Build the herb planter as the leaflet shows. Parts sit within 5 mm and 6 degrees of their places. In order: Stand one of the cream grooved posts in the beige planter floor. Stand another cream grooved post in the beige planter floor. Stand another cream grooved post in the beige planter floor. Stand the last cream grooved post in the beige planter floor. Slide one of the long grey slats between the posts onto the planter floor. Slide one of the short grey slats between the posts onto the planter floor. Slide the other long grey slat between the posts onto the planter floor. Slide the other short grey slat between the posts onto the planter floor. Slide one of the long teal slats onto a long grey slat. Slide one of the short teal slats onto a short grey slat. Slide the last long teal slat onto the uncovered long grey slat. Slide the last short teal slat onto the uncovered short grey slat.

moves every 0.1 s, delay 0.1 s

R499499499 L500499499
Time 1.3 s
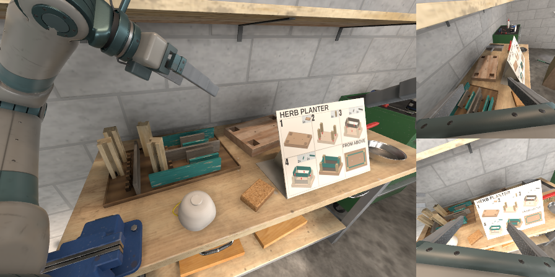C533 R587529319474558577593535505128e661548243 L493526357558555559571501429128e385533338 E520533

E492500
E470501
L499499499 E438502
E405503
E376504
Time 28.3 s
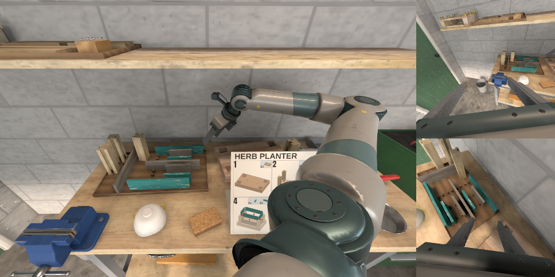C535 R497607403460587529560500580068e603555361 L393525216465555576591502540128e380544114 E451535

R435499505500484499500
R435498506500484499500
R436498507500484498500e436513532
R436497508500484498500e434510528
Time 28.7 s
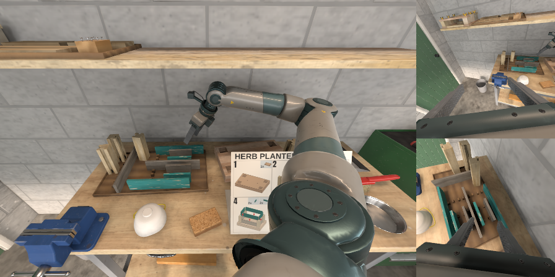C535 R474607405457588520543500590068e582561374 L393525215465555576591502540128e380545114 E451535

R436496509500484498500e434506524
R436495510500484499500
R437495510500485499500
R438495511500487499500
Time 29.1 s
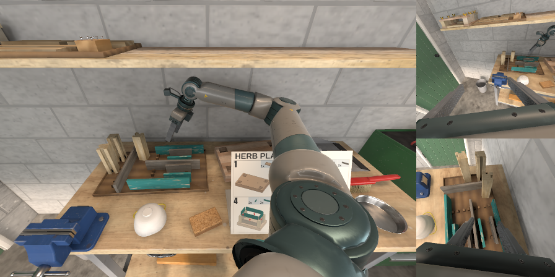C535 R451605409456589510523500597068e558563382 L393524215465555576591502540128e380544114 E451535

R438495512500490499500
R439495514500493499500
R440495514501496500500
R446496514
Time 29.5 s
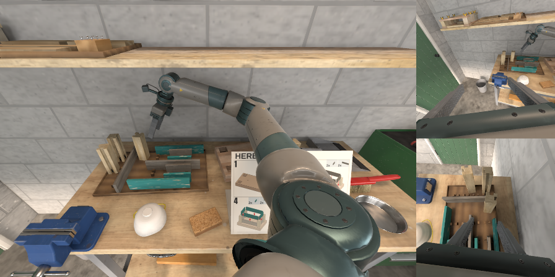C535 R429604413457590504511501599068e533562384 L394524215465555576591502540128e380544114 E451535

R455498512
R469502509
R483506506
R494507503
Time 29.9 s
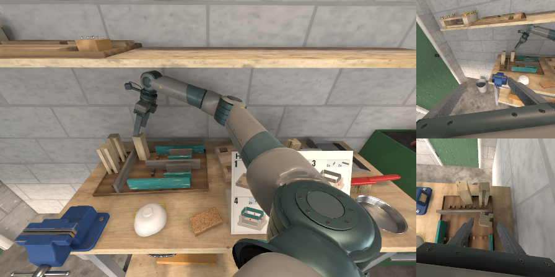C535 R413604417457590504510501600068e519562382 L394524215465555576591502540128e381544114 E451535

R499505501
hold
hold
hold
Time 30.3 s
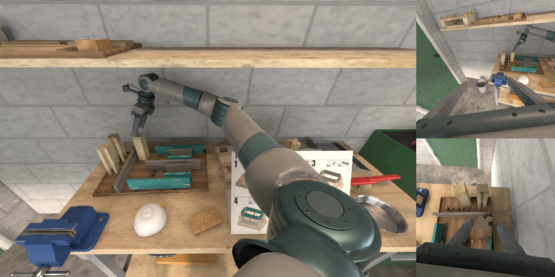C535 R412606418457590504510500599068e518562382 L394524215465555576591502540128e380544114 E451535

hold
hold
R503499499
hold
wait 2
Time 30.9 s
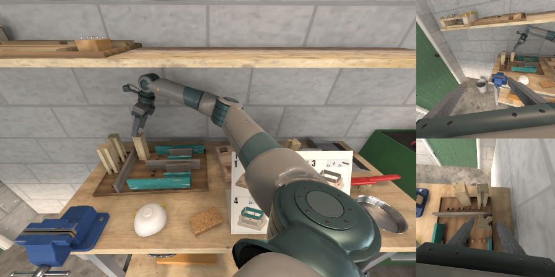C535 R412606418457590505511500599068e519563382 L394524215465555576591502540128e381544114 E451535

hold
R500504499
R498511498
R496522499
R494530499
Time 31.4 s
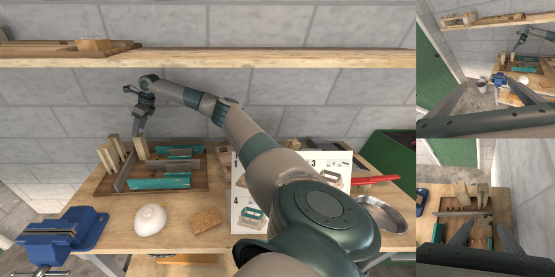C535 R412608417456590505510500599068e518564382 L394524215465555576591502540128e380544114 E451535

R494533500
R494530500
R496522500
R498514500
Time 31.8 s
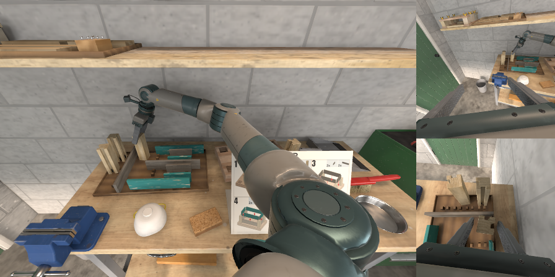C535 R409620417457590504510500599068e517569381 L394524215465555576591502540128e381544114 E451535

hold
R500502500
hold
R501499499
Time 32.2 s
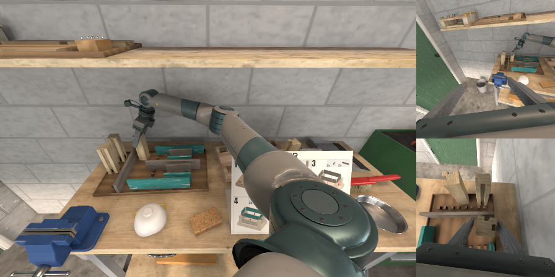C535 R409622418456590505510500599068e516570381 L394524215465555576591502540128e381544114 E451535

hold
hold
R502499500500500500460
R501499500500500500460
R501499500500500500460
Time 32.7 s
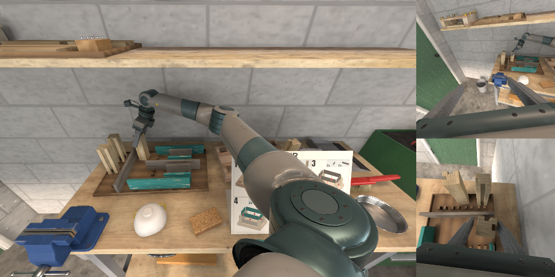C535 R409622418457590505510500599050e516570381 L394524215465555576591502540128e381544114 E451535

R501499499500500500490
R501498499500500500490
R501492499500500501490
R501485499
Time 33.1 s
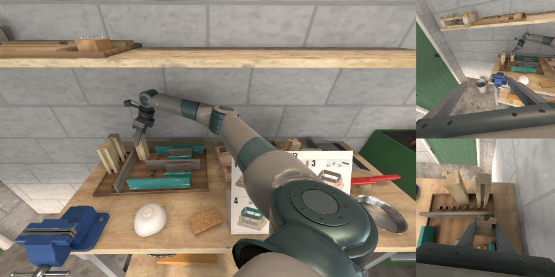C535 R409622417457590505510500599044e516570381 L394524215465555576591502540128e381544114 E451535

R502474499
R504468498
R514465494500502500500
R526467489500505500500
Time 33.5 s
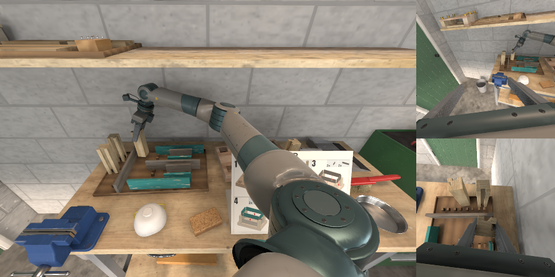C535 R410612417456590505511500599044e518566382 L394524215465555576591502540128e381544114 E451535

R541473483500510500500
R552478480499515500500
R559484479499519500500
R562489480499521500500e559494500
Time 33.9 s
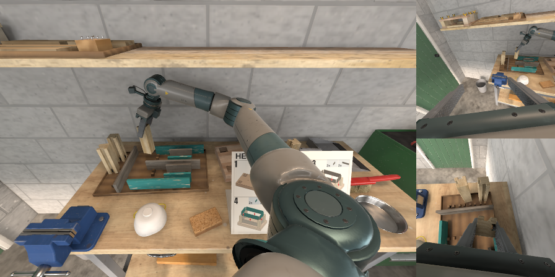C535 R426604411457590512527500596044e536563384 L394524215465555576592502540128e381544114 E451535

R562493481499522500500e555492498
R563495481499522499500 Le500499501
R564497482499522499500
R564497483499522499500
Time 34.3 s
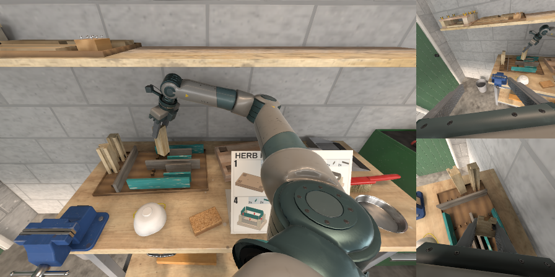C535 R448602404462590523552500585044e556560382 L394524215465555576592502540128e380544114 E451535

R565499485499523500500
R565500485499523500500
R566501486499523499500
R566501486499523499500
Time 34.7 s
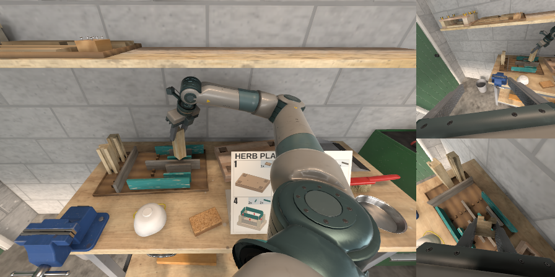C535 R470602399470590532573500568044e574559378 L393524215465555576592502540128e380544114 E451535

R566501487500523499500
R566501488500523499500
R567501489500522499500
R567502489499522500500
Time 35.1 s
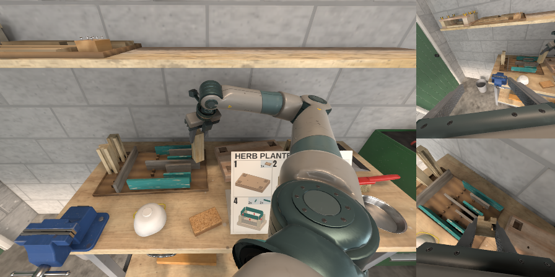C535 R496603395481590540591500542044e590557370 L393524215465555576592502540128e380544114 E451535

R567503489499521500500
R566503489500519500500
R562503489500514499500
R555504490500509499500
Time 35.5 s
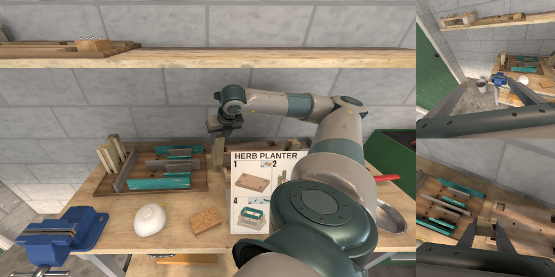C535 R516604392489590543597500523044e608553357 L393524216465555576592502540128e380544114 E451535

R542508492
R529511495
R515513497e513498486
R506512498e504502495
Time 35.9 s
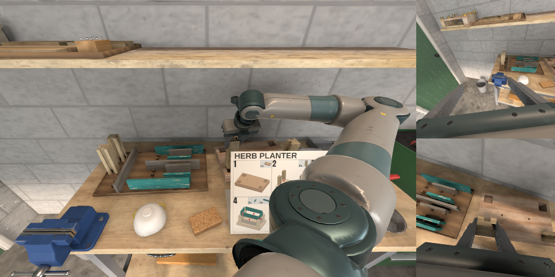C535 R528608390492590543598500520044e617550348 L393524216465555576592502540128e380544114 E451535

R501508499500501500500
hold
hold
hold
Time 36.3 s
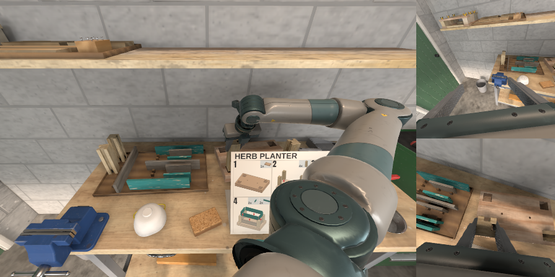C535 R529610389492590543598500519044e618551347 L393525216465555576591502540128e380544114 E451535

R501499499
R501501499500499501500
R501505499
R501508499
R501510499
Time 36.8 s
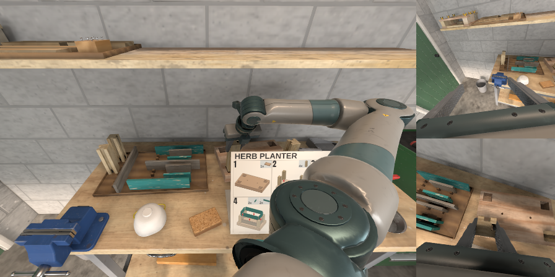C535 R529612390491590543598501520044e618551347 L393525216465555576591502540128e380544114 E451535

R501513499
R500515499
R500516499
R500514498
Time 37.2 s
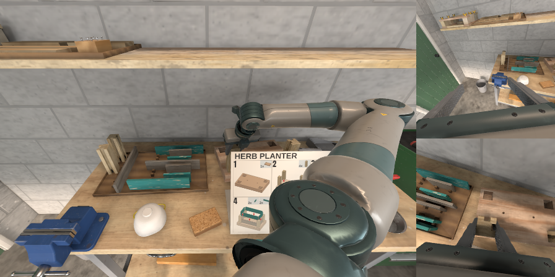C535 R529618390491590543598500519044e618551347 L393525216465555576591502540128e380544114 E451535

R501511498
R501506499
hold
hold
